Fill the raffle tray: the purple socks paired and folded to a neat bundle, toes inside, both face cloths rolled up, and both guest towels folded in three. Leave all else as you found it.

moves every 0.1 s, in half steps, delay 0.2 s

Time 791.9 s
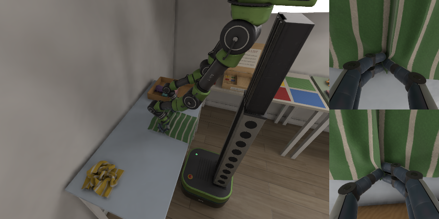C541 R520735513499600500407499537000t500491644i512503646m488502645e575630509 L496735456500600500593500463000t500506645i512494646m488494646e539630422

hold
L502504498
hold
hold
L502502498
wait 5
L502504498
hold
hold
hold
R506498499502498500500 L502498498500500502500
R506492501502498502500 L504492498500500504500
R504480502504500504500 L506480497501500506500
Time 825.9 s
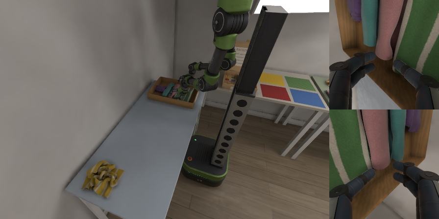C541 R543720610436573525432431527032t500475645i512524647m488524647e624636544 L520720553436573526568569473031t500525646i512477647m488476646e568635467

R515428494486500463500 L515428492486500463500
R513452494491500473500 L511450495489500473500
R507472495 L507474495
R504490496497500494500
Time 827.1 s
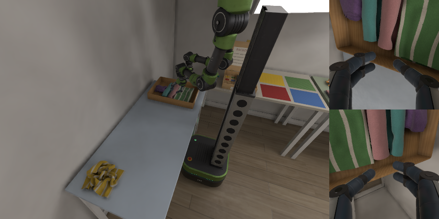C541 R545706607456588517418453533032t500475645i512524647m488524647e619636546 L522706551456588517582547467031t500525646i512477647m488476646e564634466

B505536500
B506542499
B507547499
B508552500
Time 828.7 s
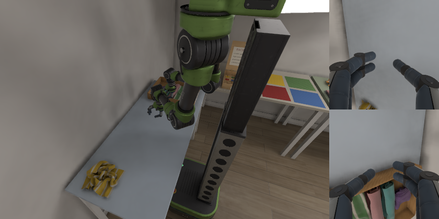C541 R495705521456588517418453533032t500475645i512524647m488524647e568636458 L472706465457588518582547467031t500525646i512477647m488476646e513634379

B508555499
B507550500
B506545500
B506539500
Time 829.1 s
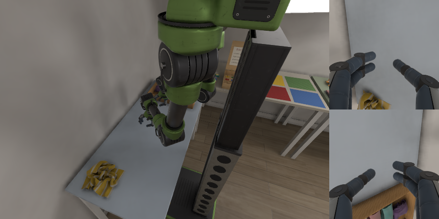C541 R482705499457588518418453533032t500475645i512524647m488524647e555636437 L459706442457588518582547467031t500525646i512477647m488476646e500634357

B505532500
B504525500
B502519500
B501511500
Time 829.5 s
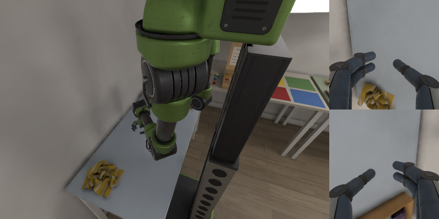C541 R474705485457588518418453533032t500475645i512524647m488524647e548636424 L451706428457588518582547467031t500525646i512477647m488476646e493634345

hold
hold
hold
hold
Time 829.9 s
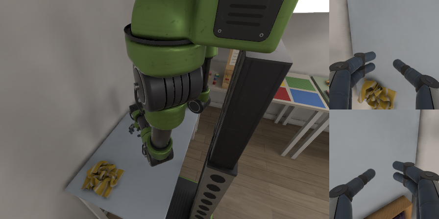C541 R472705481456588518418453533032t500475645i512524647m488524647e546636421 L449706425457588518582547467031t500525646i512477647m488476646e492634342

hold
hold
hold
hold
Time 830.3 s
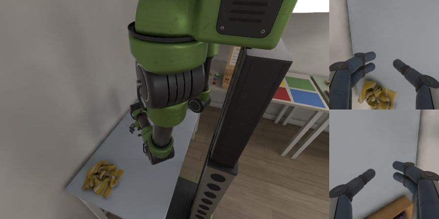C541 R472706482456588517418453533032t500475645i512524647m488524647e546636421 L449706426457588518582547467031t500525646i512477647m488476646e492634342

hold
R502498496t500499500m500501500 L502498496i500499500m500499500
R496492482 L496492478
R491486461 L487484453
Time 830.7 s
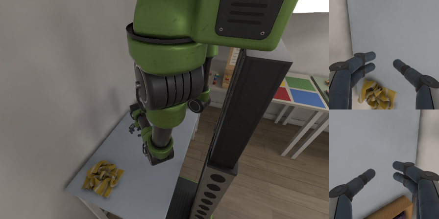C541 R472705482456588517418453533032t500475645i512524647m488524647e546636421 L449706425457588518582547467031t500525646i512477647m488476646e492634342

R482476432 L475474420
R477470408 L468468395
R472466395 L462468380
R469468391 L462470378
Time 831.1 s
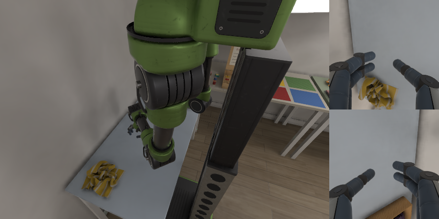C541 R470703475457588518418453533033t500474645i512524647m488525647e550636420 L446703417457588518582547467032t500525646i512476647m488476646e494636333

R465472389 L460476382
R465476389 L461482386
R463478387 L459488388498498500500
R461480388498498502500 L459494390498498498500
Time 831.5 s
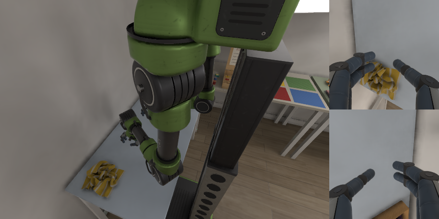C541 R464698456457588518418453533033t500474645i512524647m488525647e555635422 L439698396457588518582547467032t500525646i512476647m488475646e501636322

R457482386 L459500392496498496500
R456484382498498504500 L460504396
R454486380 L458506398496500496500
R454488378500500504500 L458510400495500494500
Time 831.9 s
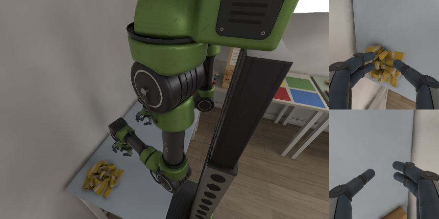C541 R457695437456588518418452533033t500474645i512524647m488525647e552636426 L432697378459589517583545467032t500525646i512476647m488475646e507636318

R454490378 L459514404497500494500
R454490380 L459518408497498494500
R460492396498498502500 L465518423497498494500
R470494417498498502500 L471516441
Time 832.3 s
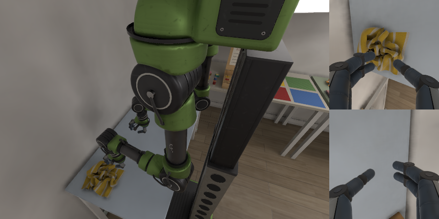C541 R449693417455587519419451532033t500474645i512524647m488525647e543636427 L424699361462591516584542466032t500525646i512476647m488475646e508636320

R484498449 L484510466496500498500
L494504485
hold
hold
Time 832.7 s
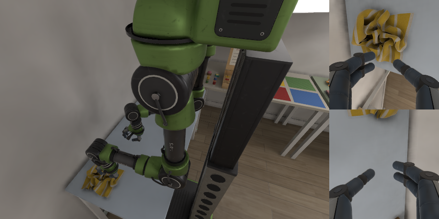C541 R444692404454587519419450532033t500474645i512524647m488525647e538636425 L420702351464592515585539466032t500525646i512476647m488475646e506636322

hold
hold
hold
hold
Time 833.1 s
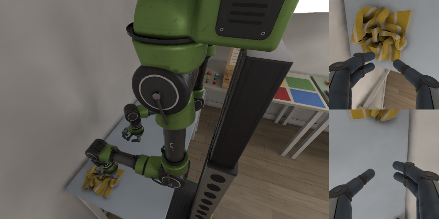C541 R444692403454587518419450532033t500474645i512524647m488525647e538636425 L420702351464592514585539466032t500525646i512476647m488475646e506636322

R500500502
hold
hold
hold
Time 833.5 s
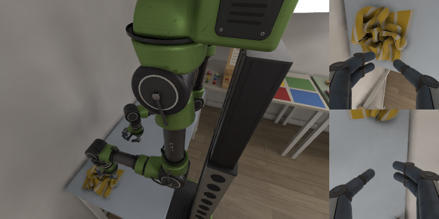C541 R444692404454587518419450532033t500474645i512524647m488525647e537636425 L420702351464592514585539466032t500525646i512476647m488475646e506636322

R502498500 L497506492500500496500
L490516485497500492500
L485530474494500487500
L480540468494500481500
L480548466491500477500
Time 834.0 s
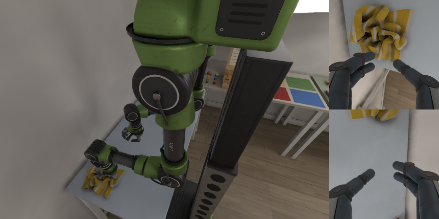C541 R444692404454587518419450532033t500474645i512524647m488525647e537636425 L419704350466593513586536465032t500525646i512476647m488475646e503636323

L480550468491500477500
L483554474489500477500
L488556481489500477500
L488558485489500475500
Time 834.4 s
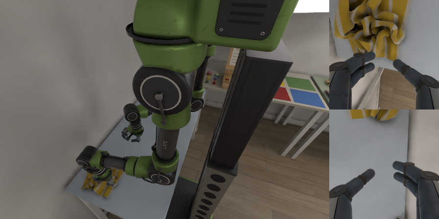C541 R443692404454587518419450532033t500474645i512524647m488525647e537636425 L415712344479597509590523464032t500525646i512476647m488475646e492636326

L491558489491500477500
L493552493492500479500
L496540496494500485500
L500524500
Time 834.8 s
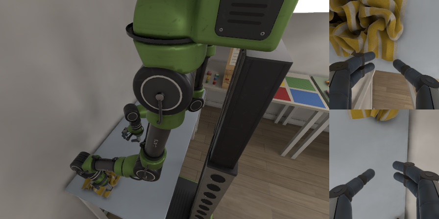C541 R443692404454587518419450532033t500474645i512524647m488525647e537636425 L413723341493600503593508463032t500525646i512476647m488475646e478634329

L502510500498500496500
hold
hold
hold
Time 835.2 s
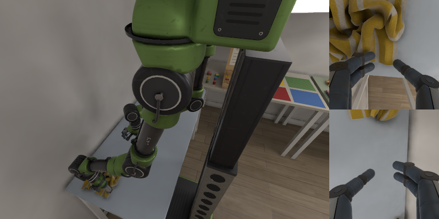C541 R443692404454587518419450532033t500474645i512524647m488525647e538636425 L413727341498600501593502463032t500525646i512476647m488475646e473633330

hold
L502506502
L502516502500498498500
L502522502
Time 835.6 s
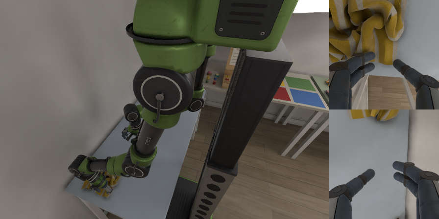C541 R444692404454587518419450532033t500474645i512524647m488525647e537636425 L413727341498600501593502463032t500525646i512476647m488475646e473633330

L502524500
L500524500
L502524500500500498500
L502516500
